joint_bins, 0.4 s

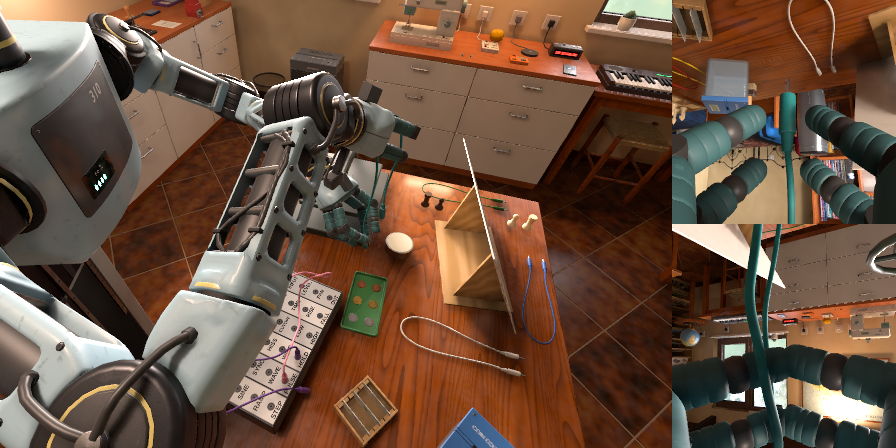R joints 83 40 -68 112 64 -54 -59, 554 6 1231, 61 62 -50, -71 70 0, 0, tips 19 -3 107, 19 6 110, -19 5 108, -19 -4 108. L joints 46 31 -59 110 -141 59 111, 532 -16 1021, 54 -53 -66, 71 70 2, 21, tips 19 20 131, 19 -18 130, -19 -18 130, -19 18 130. Torso joints 774. Base. Camera 411 -461 1520, 10 68 -72, 99 -9 5

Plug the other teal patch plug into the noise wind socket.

128 128 128 128 128 128 128 0 128 128 128 128 128 128 128 128 128 128 128 128 129 124 128 123 127 128 127 63 128 128 128 128 128 128 128 128 128 128 128 128 128 128 128 128
